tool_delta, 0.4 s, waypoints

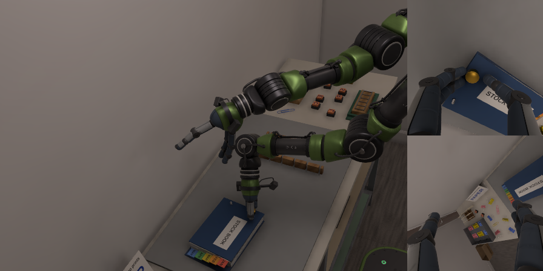R -82 813 939, -61 78 -15, 71 62 33, 126, tips 0 -75 145, 12 74 147, -12 74 146. L 39 1179 1047, 0 100 4, -9 4 -100, 31, tips 0 23 145, 12 -24 147, -12 -26 147. Base. Camera 1243, -6 63 78, 100 10 0

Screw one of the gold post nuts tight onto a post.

R500500500499500500500t500500500i500500500m500500500 L500500501500500500495t500496500i500505500m500506500 B500500500
